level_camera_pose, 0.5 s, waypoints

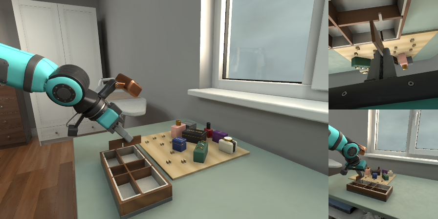R -120 208 525, 51 77 37, -59 0 81, 3. Camera 297, -1 23 97, 100 3 0
R470552381551577537441500581003

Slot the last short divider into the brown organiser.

R466555381555578530453500588000
